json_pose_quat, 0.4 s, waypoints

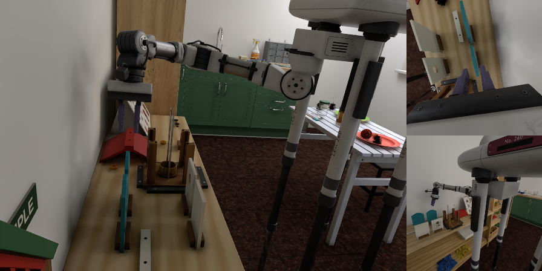R 795 187 237, 1 31 -95, 100 -1 1, 26. Base. Camera 772 977 528, -21 -91 -35, -98 18 11
{"arm": {"position": [0.795, 0.187, 0.237], "rotation": [0.109, -0.701, -0.696, -0.115], "gripper": 0.026}, "base": [0.000, 0.000, 0.000]}

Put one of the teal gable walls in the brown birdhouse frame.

{"arm": {"position": [0.796, 0.187, 0.159], "rotation": [0.112, -0.698, -0.697, -0.118]}}
